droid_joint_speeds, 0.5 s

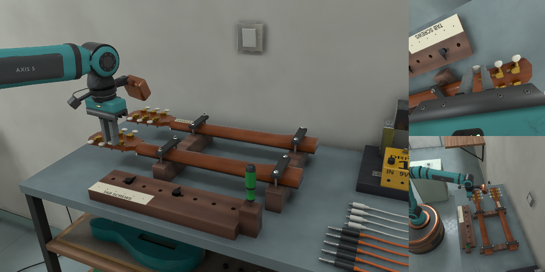R joints 20 6 91 0 83 -9, 682 -223 119, 0 -1 -100, 18 98 -1, 18. Base. Camera -72 -845 555, 83 37 -42, 39 -92 -4

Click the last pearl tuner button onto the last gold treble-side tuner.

[-0.02, 0.01, 0.06, 0.00, -0.06, -0.16, 0.89, 0.000, 0.000, 0.000]
